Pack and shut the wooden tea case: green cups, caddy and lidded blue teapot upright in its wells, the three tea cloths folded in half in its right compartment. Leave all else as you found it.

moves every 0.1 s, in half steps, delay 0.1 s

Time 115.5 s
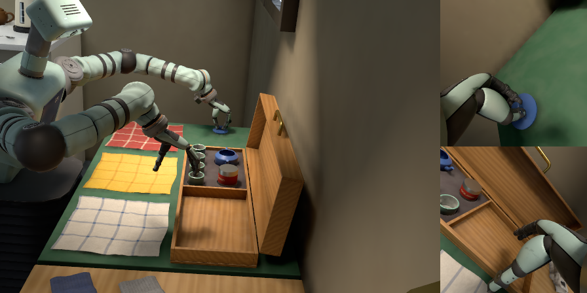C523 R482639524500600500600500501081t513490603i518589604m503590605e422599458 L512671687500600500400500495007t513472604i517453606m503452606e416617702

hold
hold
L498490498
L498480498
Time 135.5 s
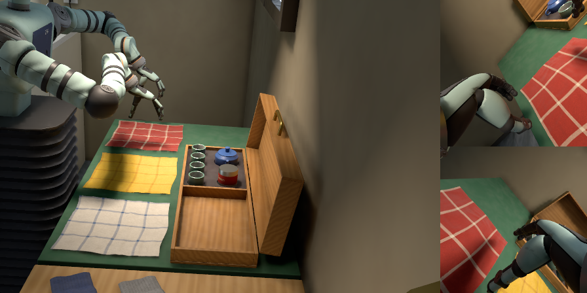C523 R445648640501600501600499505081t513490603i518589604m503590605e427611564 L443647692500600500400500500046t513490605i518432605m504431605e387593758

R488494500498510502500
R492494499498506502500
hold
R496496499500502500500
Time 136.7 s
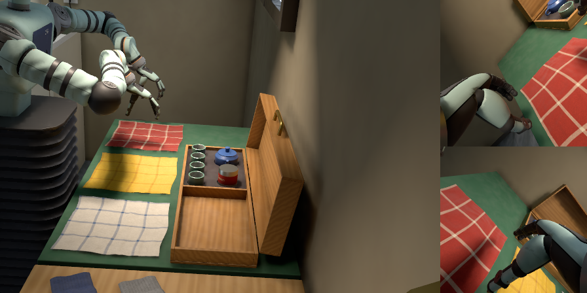C523 R443647641500600500600500499081t513490603i518589604m503590605e427610567 L443647692500600500400500500046t513490605i518432605m504431605e387593758

hold
R498502498t500505501i500495501m500494500 L498500498
R497506496t500511501i500489501m500489500 L498506498
R497514496i500488501m500488500 L499516496
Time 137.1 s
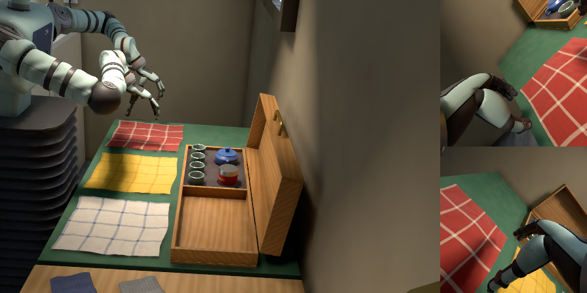C523 R443648640500600500600500499078t513494604i518584605m503585605e427610566 L443648692500600500400500500046t513490605i518432605m504431605e387594758

R497524496t500513500i500488500m500488500 L499522496
R497530496t500512500i500490500m500488500 L500530498
R497532496i500495500m500497500 L499534496500502500500
R497536496t500502500i500499500m500499500 L497534496
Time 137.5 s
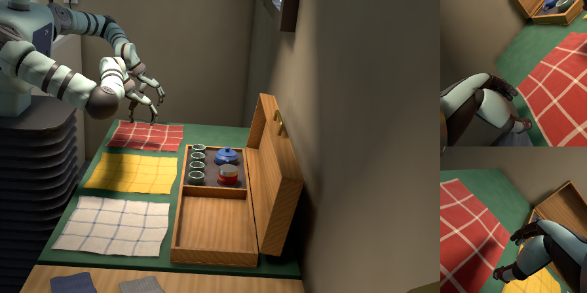C523 R443655640500600500600500499051t513508605i518571606m503571605e425614566 L444655691500600500400500501046t513490605i518432605m504431605e386599757

R497536494t500503500i500499500m500499500 L497534496
R497534494t501515498i500490499m500493499 L499534496
R499534496t500501500i500499500m500498500 L499534496
R499536496502500500500t500505500i500496500m500497500 L499534496
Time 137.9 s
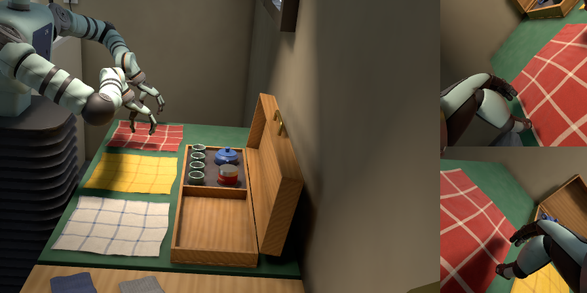C523 R443664639500600499600500499038t513517604i518565605m504568605e423619565 L444663691500600500400500501046t513490605i518432605m504431605e386605756

R497534496t499493500i500503500m500501500 L500534498e501518494
R497530496 L500530498
R497526496t500496500 L497526496
R497518496 L497518496
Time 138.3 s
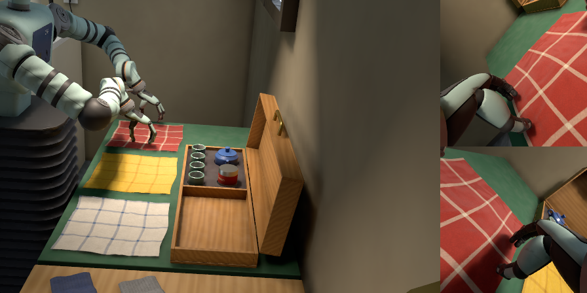C523 R443671639500600500600500499045t513511604i518568605m504569605e421622564 L444671690500600500400500501046t513490605i518432605m504431605e386609754

R498508498 L498508498
R498502498
L500498498
hold
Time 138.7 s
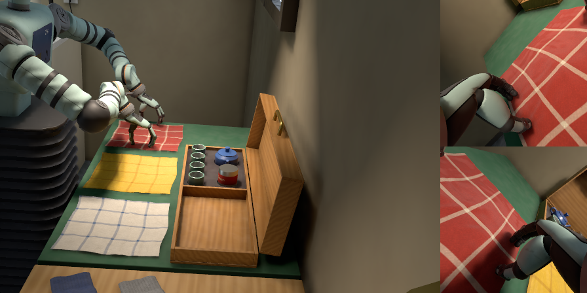C523 R443673639500600500600500499046t513510604i518568605m504569605e420623564 L444673690500600500400500501046t513490605i518432605m504431605e386610754

hold
L498496498
hold
L497496496
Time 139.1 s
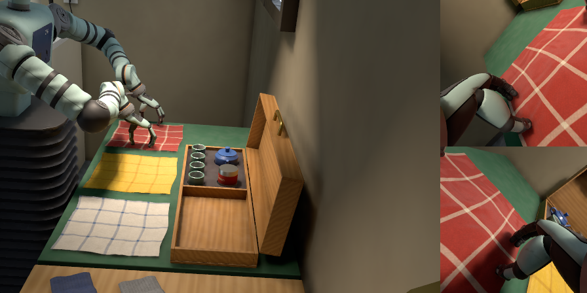C523 R443673639500600500600500499046t513510604i518568605m504569605e420623564 L444673690500600500400500501046t513490605i518432605m504431605e386610754

hold
hold
hold
L498498498
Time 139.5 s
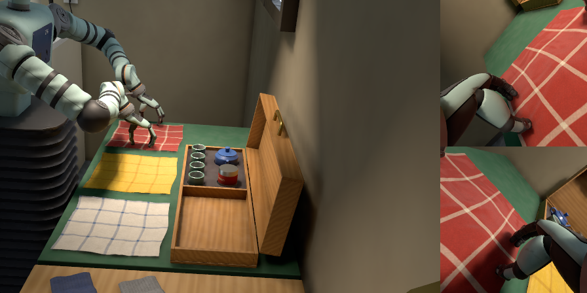C523 R443673639500600500600500499046t513510604i518568605m504569605e420623564 L444673690500600500400500501046t513490605i518432605m504431605e386610754

R498500498 L498500498
R498502498 L498502498
L500502498
R500500498 L500502498
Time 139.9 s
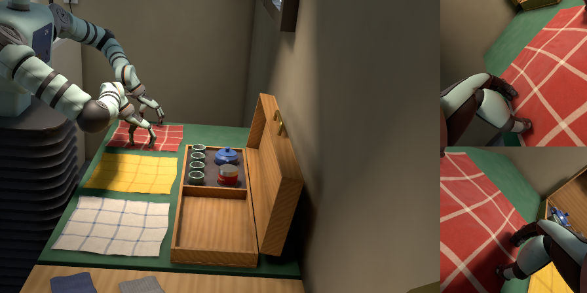C523 R443673639500600500600500499046t513510604i518568605m504569605e420623564 L444674690500600500400500501046t513490605i518432605m504431605e386610754

R500502498 L498502498
R498502498 L498502498
R498502498 L498502498
R498502498 L498502498
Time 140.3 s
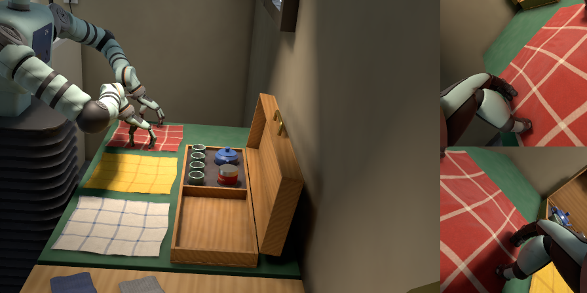C523 R443674639500600500600500499046t513510604i518568605m503569605e420623564 L444674690500600500400500501046t513490605i518432605m504431605e385611754

R498502498
Rm500499501 Lm500500501
hold
Rt500499500
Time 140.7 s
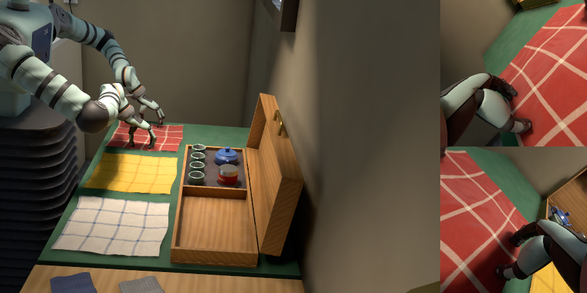C523 R443674639500600500600500499046t513510604i518568605m503569605e420623564 L444674690500600500400500501046t512490605i518432605m503431605e386611753

Rm500499501
hold
hold
Rt500505500i500495500m500495500 Lt500495500i500505500m500505500
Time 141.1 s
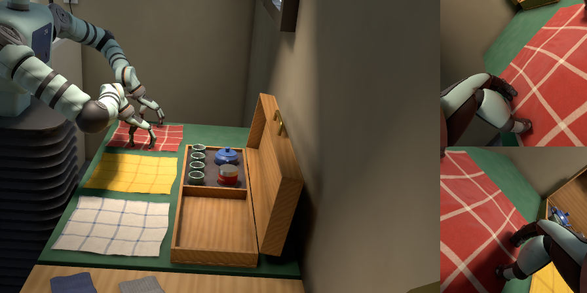C523 R443674639501600500600499499046t513510604i518568605m503569605e420623564 L444674690500600500400500501046t512490605i518432605m503432605e386611753

hold
Ri500495500 Li500505500
Rt500505500i500495500m500499500 Li500504500m501500500
Ri500495500 L496500499t500495500i500504500m500499500
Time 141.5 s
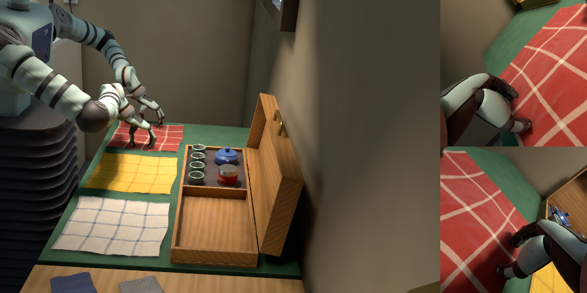C523 R443674639501600500600499499041t513512604i518563605m503568605e420623564 L444674690500600500400500501042t512489605i517437605m503432605e386611753

Ri500495500 Lt500499500i500504500
R498500498t500505500i500495500m500499500 L498502498t500501500i500504500
Ri500495500m500499500 Li500504500
R498502498t500505500i500495500 Li500504500
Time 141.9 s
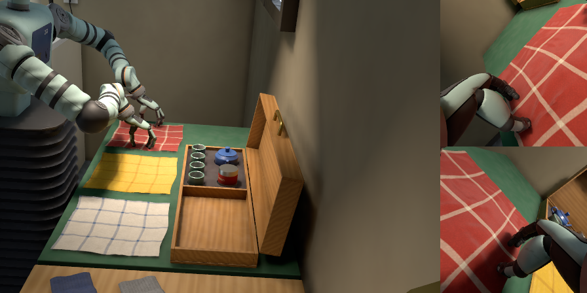C523 R443674639500600500600500499036t513515605i518557605m503569605e420623564 L444674690500600500400500501040t512489605i517442605m503431605e386611753

R498502498t500505500i500495500 Li500504500
Ri500495500 Li500505500
Rt500506500i500494500
Rt500506499i500493499 Li500506500
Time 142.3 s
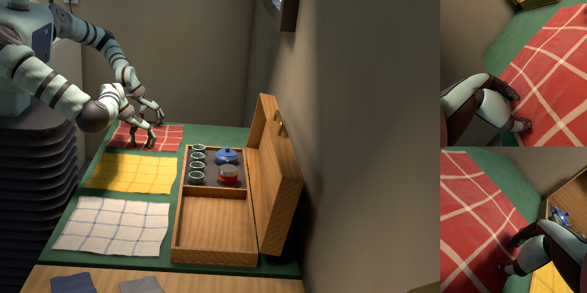C523 R443674639500600500600500499032t513518605i518555606m503568605e420623564 L444674690500600500400500501039t512489605i517443606m503432605e386611753

Rt500506499i500498499 Lt501496499i500503499m500501500
Rt500505500m500501500 Lt501492499i500505498m500502500
L496502499t501488499i500508498m500504500
Rt500503500 L496500499i500508498
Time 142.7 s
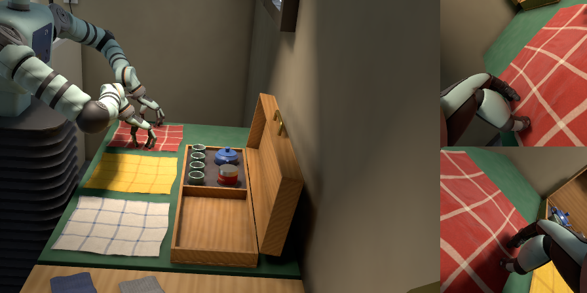C523 R443674639500600500600500499026t513523605i518555606m503569605e420623564 L444674690501600500400501501031t513483604i517447605m503432605e385611753

Rt500504500i500499500 Lt500493499i500505499m500505500
R498500498t500505500 L496502499t500495499i500504499m500506499
Lt500496499m500507499
R498502498t500505500 Li500503500
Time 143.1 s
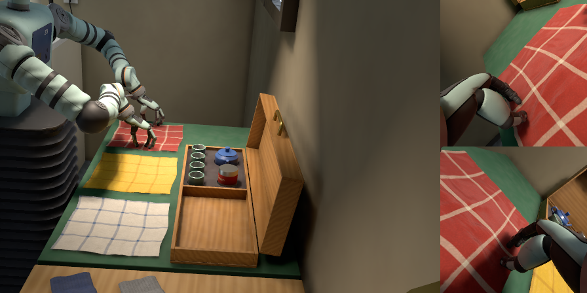C523 R443674639500600500600500499025t513525605i518554606m503570605e420623564 L444674690501600500400501501020t513476603i517454603m503434605e385611753

Rt500504499i500497499m500499500 Lt500498500
R500502498t501508498i500494499m500497500 Lt500498500i500502500m500506500
Rt501511496i500492498m500496500 Lt500498500i500502500
L498502500t500497500i500502500m500506500
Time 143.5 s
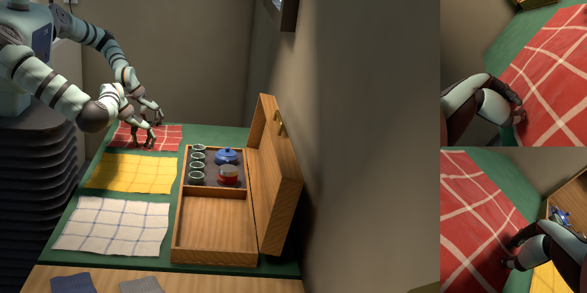C523 R443674639500600500600500499018t513529604i518549605m503568605e420623564 L444674690501600500400501501015t513473603i517456603m503436605e385611753

R500502498 Li500502500
Rm500498500 Lt500497500i500502500m500506500
R496502499 Li500503499m500506499
Rt500501500
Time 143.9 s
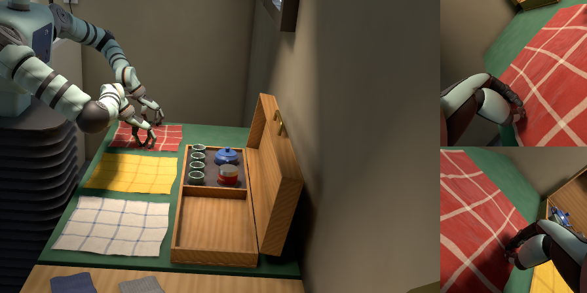C523 R443674639500600500600500499008t514536602i518546604m504567605e420623564 L444674690501600500400501501010t514470603i517458603m503438605e385611753

Rm500498500 Lt500498499m500507499
L496500499i500502500
hold
R496502499t500501500 L496502499
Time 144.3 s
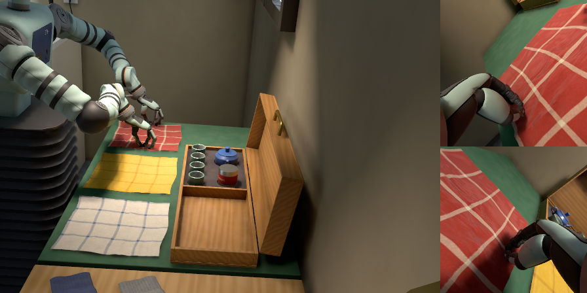C523 R443675639501600500600499499008t513536602i518546604m504567604e420623564 L444675690500600500400500501006t514469602i518460603m503442604e385611753

Lt500498500m500504500
Lt499504502i500497502m500499501
Ri500499500 Lt499501502i500500501
Lt499500502
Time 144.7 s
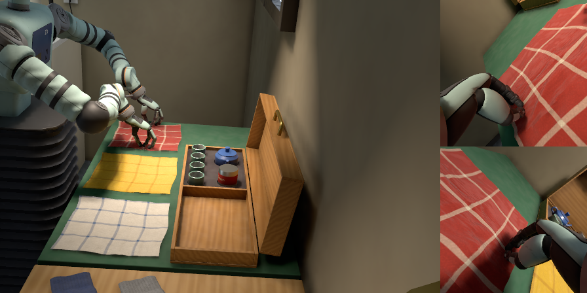C523 R443675639501600500600499499008t513536602i518546604m504567604e420623564 L444675690501600500400501501008t513471604i518459605m503441605e385611753

Rm500497500 Lt500498501i500503500
Lt500497500
Rt500502499 L498502500t500496500
Ri499498499 Lt500496500
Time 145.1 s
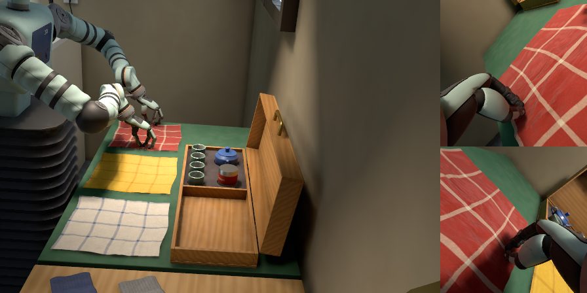C523 R443675639501600500600499499008t513536602i518546604m504567604e420623564 L444674690500600500400500501006t513469605i518460605m503441605e385611753

L498500500t499495500
Rt500501500 Lt499494500
Lt499493499
L498502500t500492499
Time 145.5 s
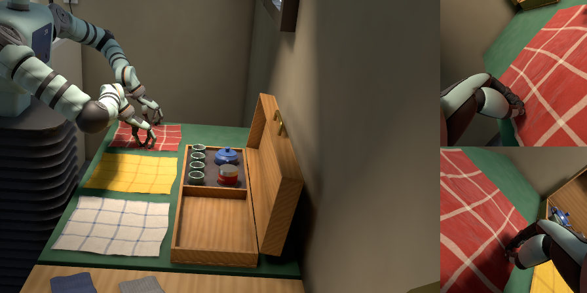C523 R443675639501600500600499499008t513536602i517546604m504567604e420623564 L444674690500600500400500501005t513468606i518459605m503440605e385611754

Lt500493498i500501500m500501500
R498504498 Lt500489496i499504498m500503499
L500502500t501486495i499508497m500504499
R496502499
